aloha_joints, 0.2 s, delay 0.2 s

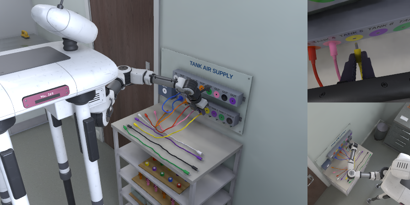R joints -40 95 91 107 -65 -76 -71, 831 -110 149, 52 1 -85, 0 -100 -1, 12. Torso joints 659. Base. Camera -256 -932 924, 59 66 -47, 75 -66 0
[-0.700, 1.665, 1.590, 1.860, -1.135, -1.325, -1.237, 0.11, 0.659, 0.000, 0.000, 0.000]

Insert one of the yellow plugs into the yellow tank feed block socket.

[-0.690, 1.659, 1.583, 1.818, -1.152, -1.319, -1.204, 0.00, 0.659, 0.000, 0.000, 0.000]
